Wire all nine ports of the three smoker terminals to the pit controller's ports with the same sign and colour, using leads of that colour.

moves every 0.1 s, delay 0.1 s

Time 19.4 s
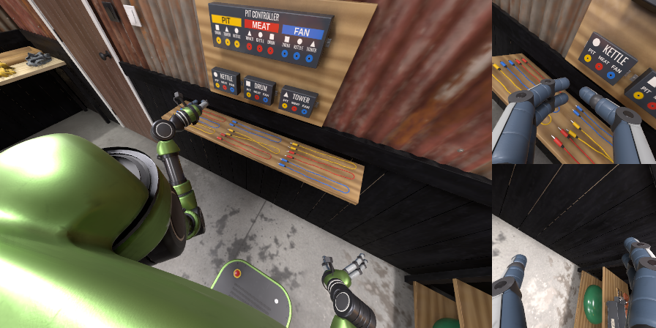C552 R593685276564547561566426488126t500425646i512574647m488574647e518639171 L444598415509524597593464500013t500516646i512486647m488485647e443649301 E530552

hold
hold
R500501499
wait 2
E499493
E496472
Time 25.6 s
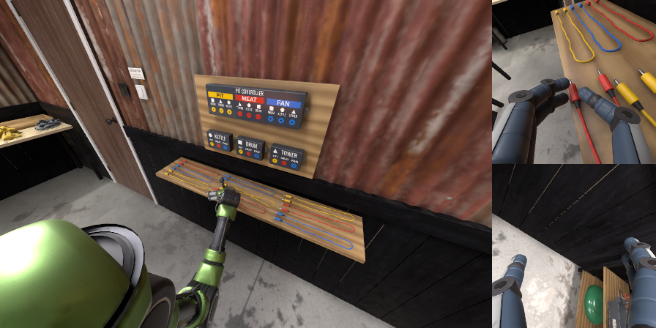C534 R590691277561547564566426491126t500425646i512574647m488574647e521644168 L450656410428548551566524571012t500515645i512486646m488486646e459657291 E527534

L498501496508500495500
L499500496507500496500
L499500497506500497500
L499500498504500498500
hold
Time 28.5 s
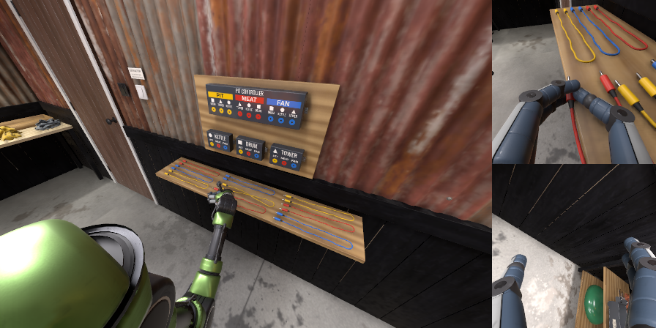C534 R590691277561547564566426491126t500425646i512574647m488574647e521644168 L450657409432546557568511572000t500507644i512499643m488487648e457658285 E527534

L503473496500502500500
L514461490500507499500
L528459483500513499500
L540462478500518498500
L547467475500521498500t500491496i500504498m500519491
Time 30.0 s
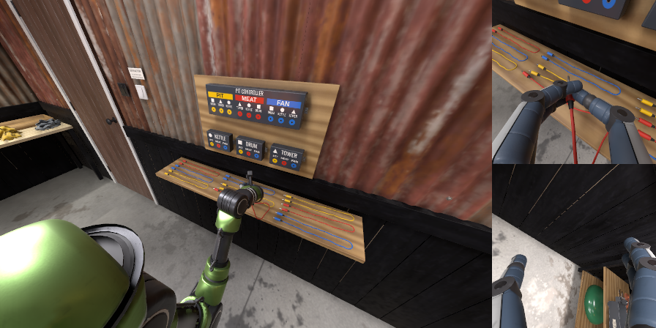C534 R590691277561547564566426491126t500425646i512574647m488574647e521644168 L501620385495550586600504503000t500506643i512502642m488487647e462658286 E527534

L549473482500524497500
L546475489500523497500
L540479500499522497500t500479488m500531482
L535482512499522497500
L530485525500521498500
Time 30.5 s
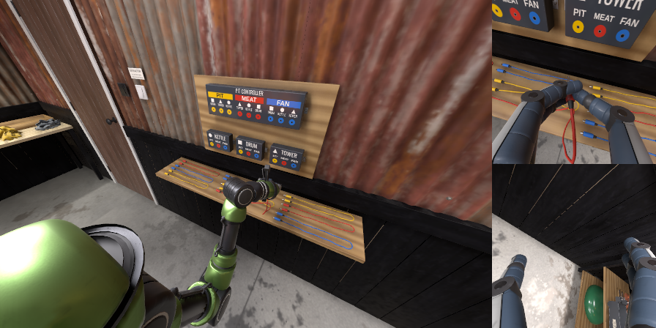C534 R590691277561547564567426491126t500425646i512574647m488574647e521644168 L524609381530550581594499466000t500506643i512502642m488487647e469653298 E527534

L525487534500520498500t500484493i500508496m500528485
L522489539500519498500t500490496i500503498m500523488
L520490540500518497500t500495499i500499500m500520491
L517492536500516498500t500494498m500519491
L513493528500512498500i500501500
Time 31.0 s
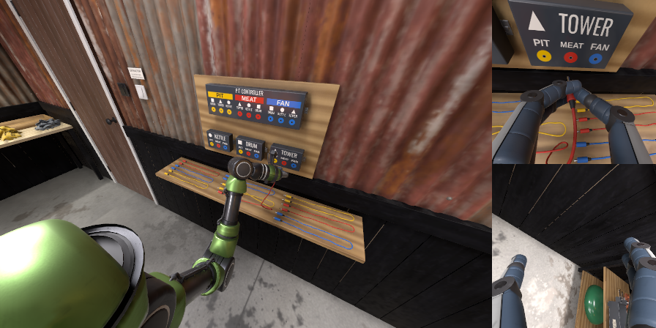C534 R590691277561547564567426491126t500425646i512574647m488574647e521644167 L534605395551549571582497443000t500508645i512501643m488488647e471645312 E527534

L507495517500507499500
hold
hold
hold
hold
L500500499501501499500
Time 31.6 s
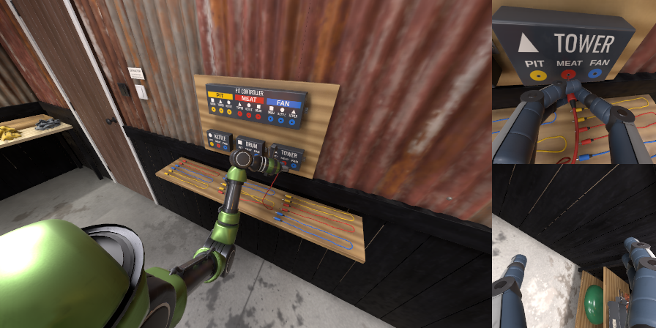C534 R590691277561547564566426491126t500425646i512574647m488574647e520644167 L536604401557549566577496437000t500509645i512501643m488488647e471640319 E527534

L501501499503502498500
L501501499504502498500
L501501499504502498500
L501500500
L501500501
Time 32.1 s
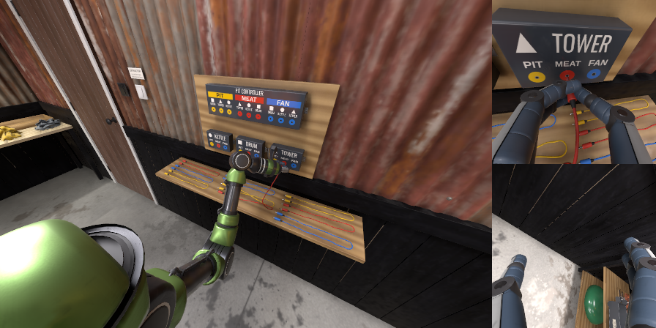C534 R590691277561547564567426491126t500425646i512574647m488574647e520644167 L537604401560544567576497435000t500509645i512501643m488488647e471641318 E527534

L502499503
L502499503
L502499503
L502499503
hold
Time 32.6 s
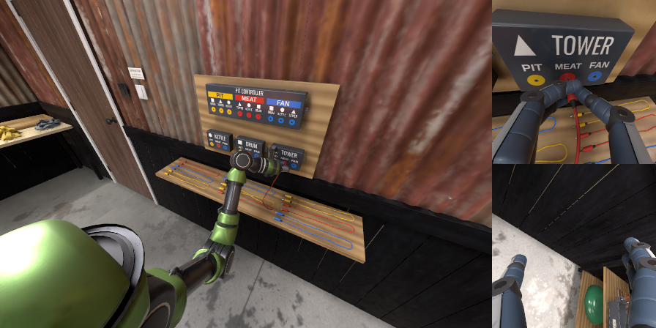C534 R590691277561547564566426491126t500425646i512574647m488574647e521644167 L538605403560544567575497434000t500509645i512501643m488488647e471641319 E527534

Lt500490496i500502499m500519491
Lt500486494i500505497m500521489
Lt500483492i500507496m500523488
Lt500481490i500508495m500525486
L500499501t500475485i500512492m500530482
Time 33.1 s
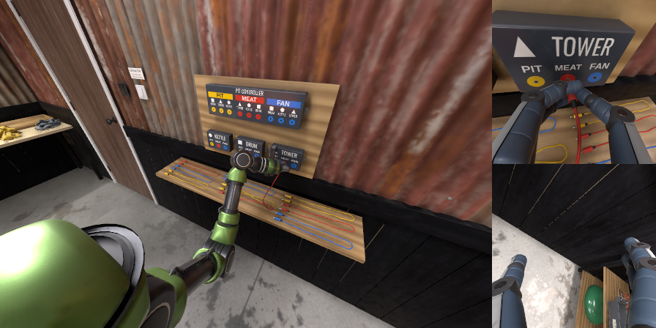C534 R590691277561547564566426491126t500425646i512574647m488574647e521644168 L538604403560544567575497434000t500508645i512503642m488489646e471640319 E527534

L502500504t500472482i500515490m500533479
L503501506
L504501507
L504501506t500473484i500513492m500534479
L504500505
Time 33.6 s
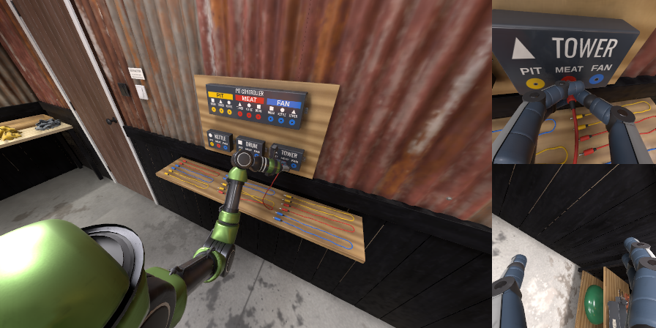C534 R590691277561547564566426491126t500425646i512574647m488574647e521645168 L539605405560544566575496434000t500507643i512505641m488488646e472640320 E527534

L504501506
L504501506
L504500506501500500500
hold
L503501505
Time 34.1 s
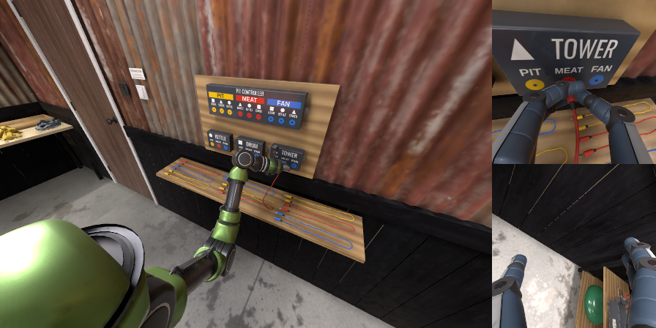C534 R591691277561547564566426491126t500425646i512574647m488574647e521645168 L539605406560544567575497434000t500507644i512505641m488489646e472640321 E527534

hold
hold
hold
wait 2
L503500506
hold
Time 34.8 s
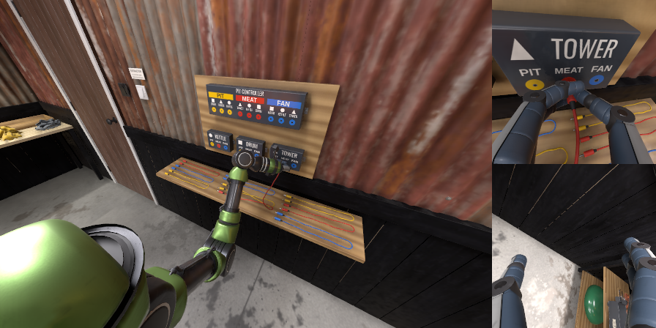C534 R591691277561547564566426491126t500425646i512574647m488574647e521645168 L539605405560544567575497434000t500507644i512505641m488489646e472640320 E527534

hold
L503500506t500470479m500529485
hold
hold
L503501506
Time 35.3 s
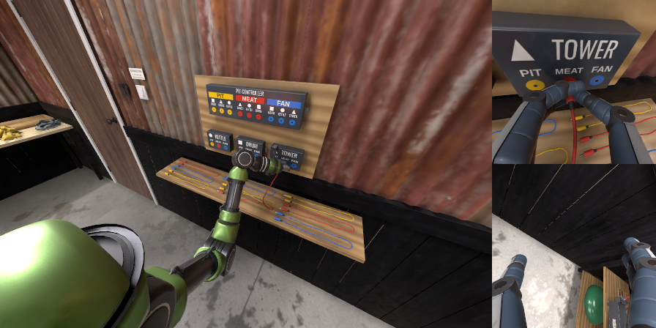C534 R591691277561547564566426491126t500425646i512574647m488574647e521645168 L539605406560544567575497434000t500506643i512505641m488488646e472639321 E527534

hold
L504501506
hold
L504500506
hold
hold
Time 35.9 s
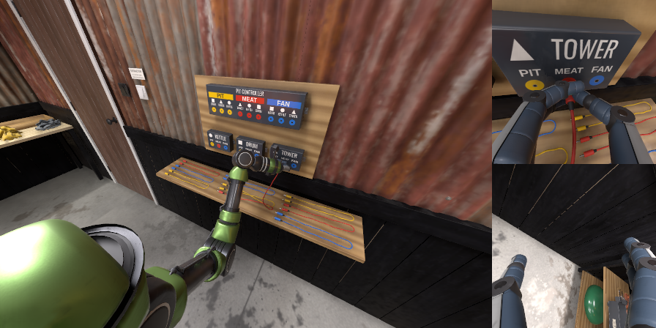C534 R591691277561547564566426491126t500425646i512574647m488574647e521645168 L539605406560544567575497434000t500505642i512505641m488487646e472639321 E527534

L503500506
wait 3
L504499506
L505498506
hold
L503498504
L502498504
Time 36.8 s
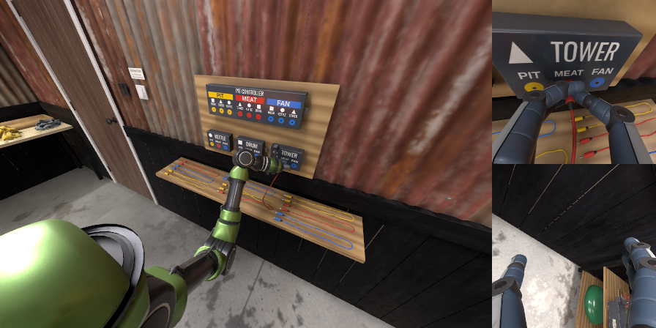C534 R590691277561547564566426491126t500425646i512574647m488574647e521645168 L540605406560545567575497434000t500505642i512505641m488487647e472639321 E527534

L502499505
L503500505
L503501504
L504501504
L505500504
L505498504
L504498505
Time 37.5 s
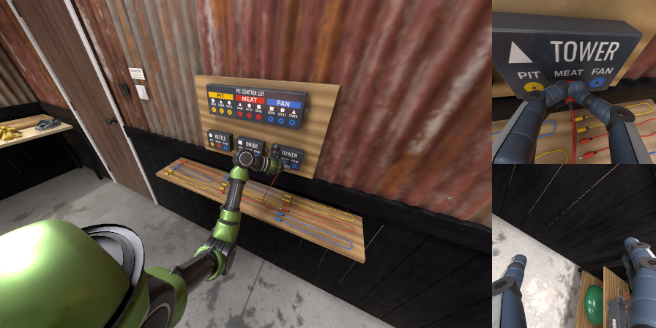C534 R591691277561547564566426491126t500425646i512574647m488574647e521645168 L540605406560544567576497435000t500505642i512505641m488487647e473639321 E527534

hold
L503499506
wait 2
L500499500
L499498499
L498497498
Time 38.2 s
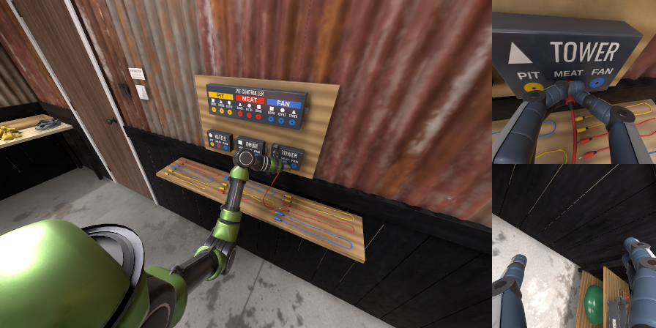C534 R590691277561547564566426491126t500425646i512574647m488574647e521645168 L540605406560544567576497435000t500505642i512505641m488487647e472639321 E527534

L497497496
L497497496
hold
hold
Lt500478487i500510494m500525488
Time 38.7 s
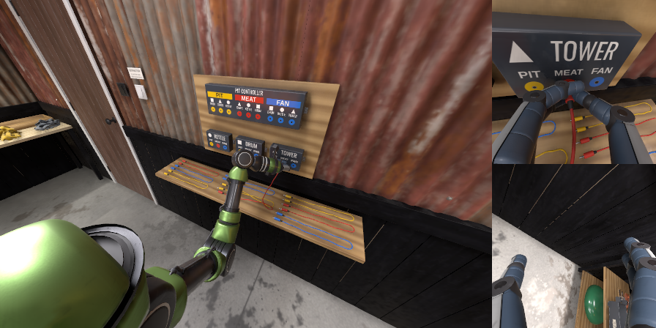C535 R590691276561547564567426491126t500425646i512574647m488574647e520644167 L539605405560544567575497434000t500505642i512505641m488487647e471639319 E527534

L497497496t500492496i500503498m500509497
Lt500501500i500499500m500499500
L496496494t500502500i500498500m500498500
L491493487t500502499i500497500m500497499
L485490480t500502499i500496500m500497499
L477489471500499500500t500501499
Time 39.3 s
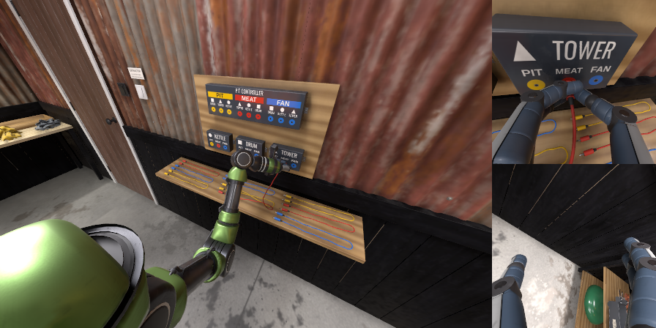C534 R590691276561547564566426491126t500425646i512574647m488574647e520644167 L538604403560544567575497434000t500509643i512503641m488483648e471640319 E527534

L472489465500496501500t500503501i500490503m500501500
L470495464499490503500t500505502i500487505
L470501466498484504500t500505503i500487505
L471507470498479505500t500505502i500491503
L472510474497477505500i500495502
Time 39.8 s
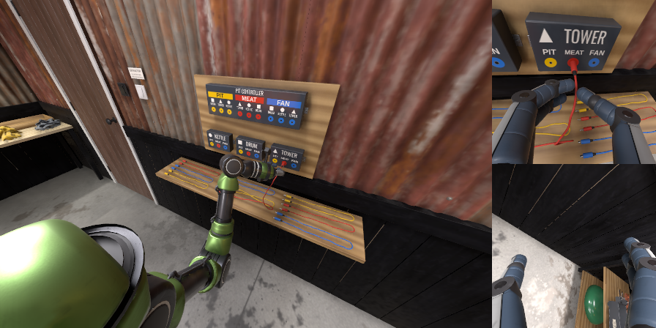C534 R590691277561547564566426491126t500425646i512574647m488574647e521644168 L525601389550546573583499444011t500514645i512489645m488483647e468647310 E527534

L473512478497477506500i500497501m500501499
L472514482498477506500
L472517488498477506500
L471520494498477506500
L470523502498477506500
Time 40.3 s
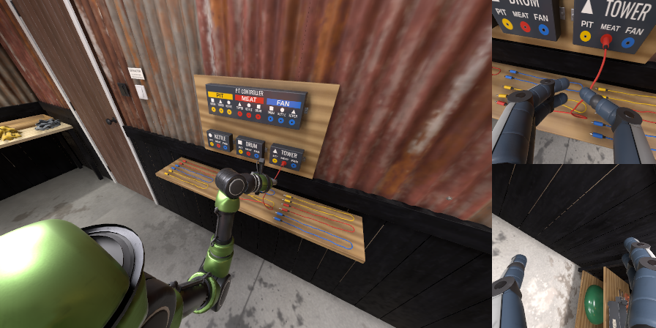C534 R590691277561547564567426491126t500425646i512574647m488574647e521645168 L512608382518552584597505476014t500516645i512485646m488485646e468653299 E527534

L470526508498477506500
L469529513498477506500
L469529515498477506500
L468530516498477506500
L468530517498476506500
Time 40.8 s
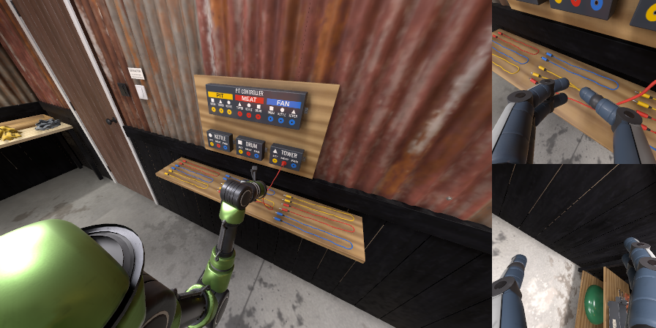C534 R590691277561547564567426491126t500425646i512574647m488574647e521645168 L499620387485555582599513509014t500516645i512485646m488485646e466655292 E527534

L469530517498476506500
L469529517498477506500
L469529517498477506500
L469530518498477506500
L470529519498477505500
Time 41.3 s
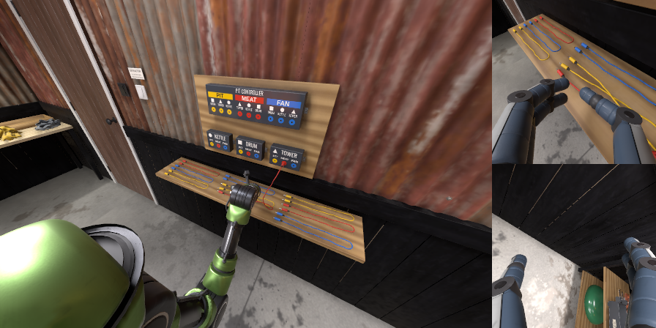C534 R590691277561547564567426491126t500425646i512574647m488574647e521644168 L486632393456555571590522538014t500516645i512485646m488485646e466656291 E527534

L472529521498477505500
L476526524498478505500
L480524525499480505500
L486518523499484504500
L491513518499488503500
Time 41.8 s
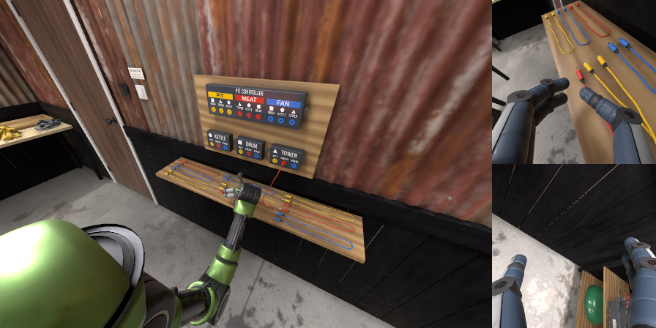C534 R590691277561547564567426491126t500425646i512574647m488574647e521644168 L473645404430552548568530567014t500516645i512485646m488485646e469653298 E527534

L496507511499493502500
hold
hold
hold
L494503505m500499500
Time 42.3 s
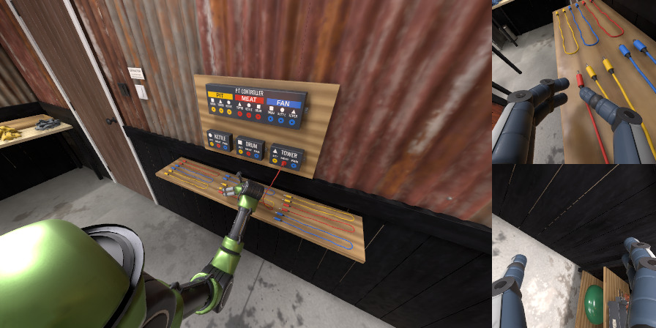C534 R590691277561547564567426491126t500425646i512574647m488574647e520644167 L471648407424551541561533572014t500516645i512485646m488485646e470651301 E527534

L488507511t500495498i500503499m500503499
L482512517501499500500t500499500i500501500m500501500
L479514519t500493498i500505499m500505499
L483516515501499499500t500487494i500510496m500511496
L487515510t500502501i500499501m500499501
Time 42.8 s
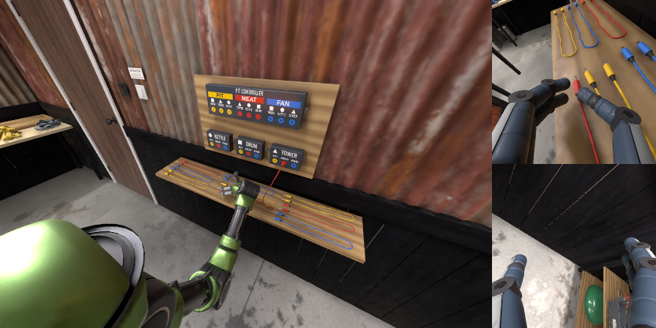C534 R590691277561547564567426491126t500425646i512574647m488574647e521644167 L465652413424550541561532573007t500512644i512488646m488487646e468651303 E527534

L494512504m500497502
L497507500500500500500
L497503493
L495500486501499501500m500499500
L491500477502499501500
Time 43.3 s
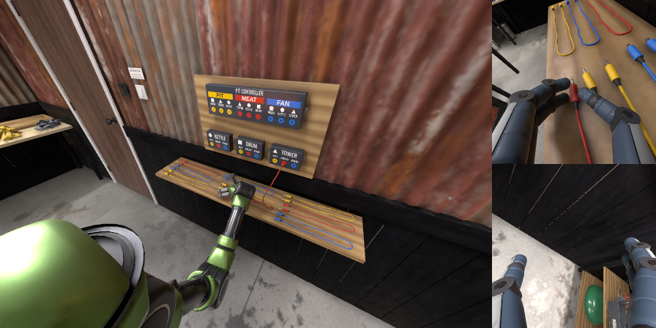C534 R590691277561547564567426491126t500425646i512574647m488574647e520644167 L463656414424551541561532573011t500515645i512487647m488487647e466652302 E527534

L489500473503499501500m500499500
L491500477505499500500
L494500485507499498500
L497501492509500497500
L498501495510500496500
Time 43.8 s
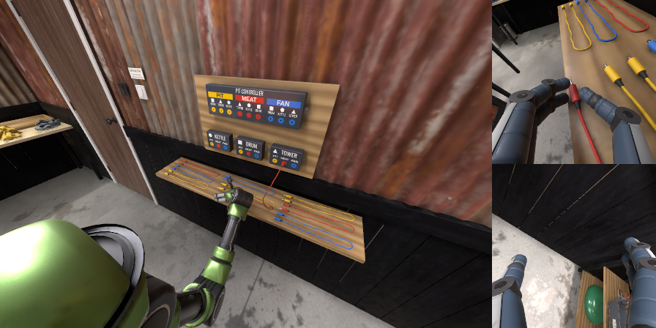C534 R590691277561547564566426491126t500425646i512574647m488574647e521644168 L459656406424548543560526576012t500515645i512486647m488486647e463656292 E527534

L498501496510500496500
L498501496509500496500
L498500497508500497500
L498500497506501498500
L499500498
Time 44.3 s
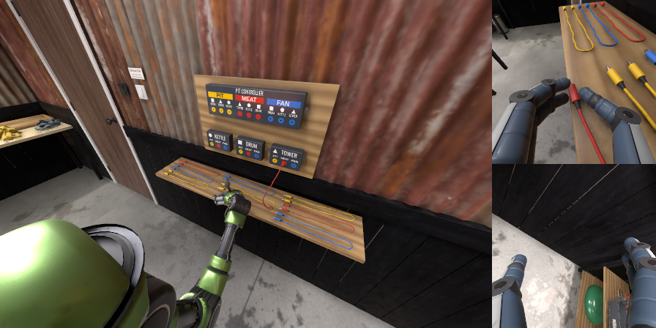C534 R590691277561547564567426491126t500425646i512574647m488574647e521644168 L459657405426547549561514578012t500515645i512486647m488486647e461657288 E527534

L499500498502500499500
L500499499
L500499499
hold
Lt500496500i500504500m500504500
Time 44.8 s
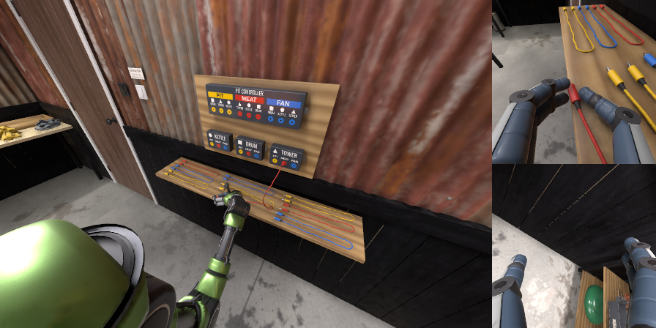C534 R590691277561547564567426491126t500425646i512574647m488574647e521644168 L459657405427546551561510578012t500515645i512486647m488486647e461658286 E527534

Li500505500m500505500
Lt500495500i500505500m500505500
Lt500501500i500505500m500500499
Lt500501500i500505500m500500499
Lt500489495i500508496m500511496
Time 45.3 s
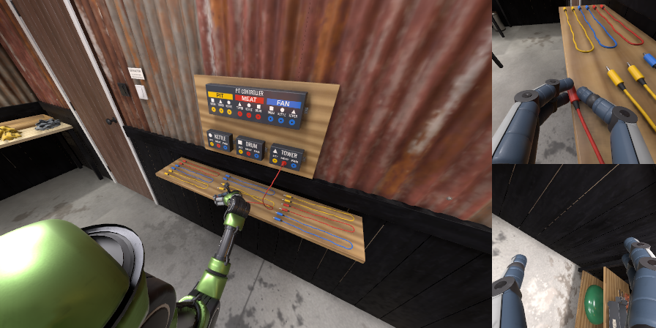C534 R590691277561547564567426491126t500425646i512574647m488574647e521644168 L459657405427546551561510578006t500513646i512492647m488488647e461658286 E527534

Lt500477488i500515492m500519492
Lt500470482i500520488m500526488
Lt500475485i500515491m500528486
Lt500479487m500530484
Lt500480489m500531483
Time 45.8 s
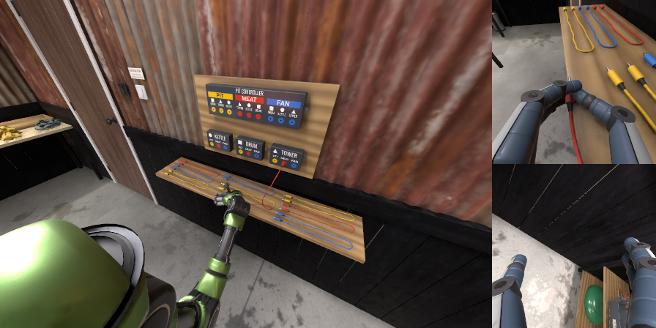C534 R590691277561547564567426491126t500425646i512574647m488574647e521644168 L459657405427546551561510578000t500505642i512502642m488487648e461658286 E527534

hold
hold
L499487498
L499473498500502500500
L501456498500506499500
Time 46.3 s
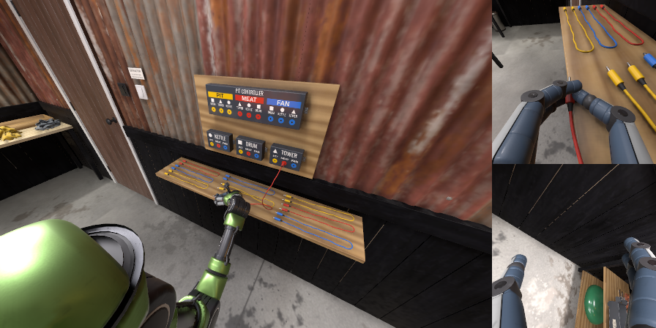C534 R590691277561547564567426491126t500425646i512574647m488574647e521644168 L459655405427546551561510578000t500506642i512502642m488487648e461658287 E527534

L504445499500511499500
L507439500500516498500
L508438501500520498500
L509439501500522498500t500481489m500532482
L510439502500523498500
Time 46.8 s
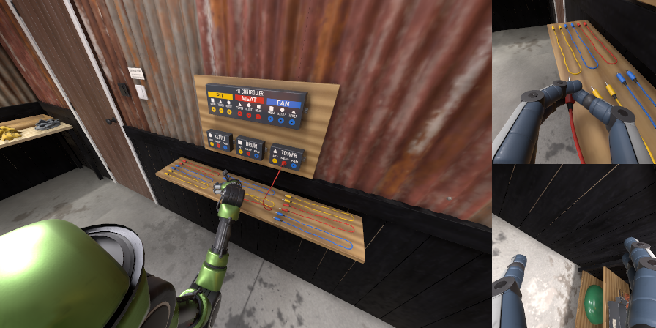C534 R590691277561547564566426491126t500425646i512574647m488574647e521644168 L461632405440548564576509564000t500506642i512502642m488487648e461656293 E527534

L510440502499523497500
L509440503499523497500
L509440502499523497500
L509440502500523498500
L510440502500523498500
